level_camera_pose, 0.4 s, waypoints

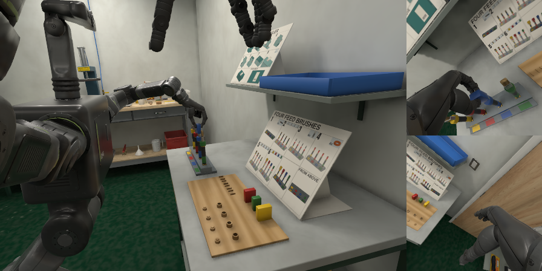R 7 -36 287, 0 100 0, 98 0 21, 96, tips 15 -12 123, 21 106 124, 4 106 125, -13 107 122, -28 104 102. L -42 254 1059, 1 100 5, -97 2 -26, 12, tips 15 -34 124, 25 -60 125, 8 -62 125, -10 -43 56, -22 -42 50. Base. Camera 462, -2 28 96, 100 7 0
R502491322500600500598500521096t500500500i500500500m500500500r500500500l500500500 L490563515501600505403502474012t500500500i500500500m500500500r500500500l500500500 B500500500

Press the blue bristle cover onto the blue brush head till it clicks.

R502491322500600500598500522096 L490568515501600505403503474000t504470486i496516493m497513494l501501500 B501501500
